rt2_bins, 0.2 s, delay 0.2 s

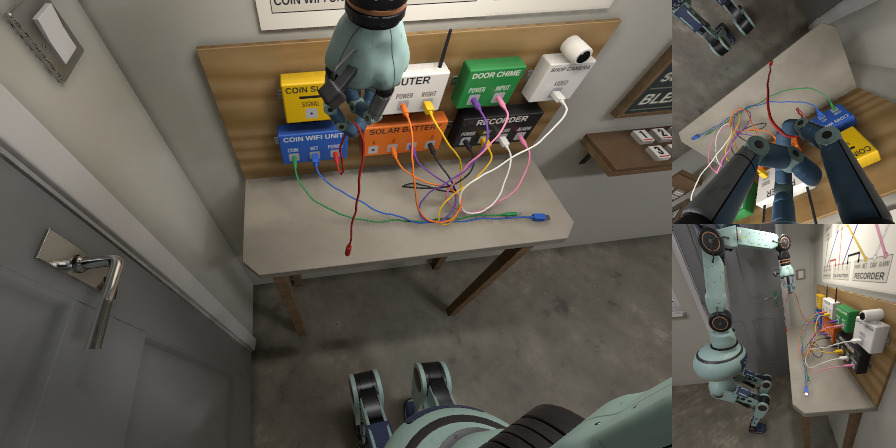R 393 125 1106, 8 4 -100, 90 43 9, 11, tips 0 27 100, 6 3 145, -6 3 145. Base. Head -8 57. Camera 50 201 1396, 54 -7 -84, -13 -99 0

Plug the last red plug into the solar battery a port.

0 130 126 128 128 128 138 240 128 129 129 128 128 128 128 128 128 128 128 128 128 128
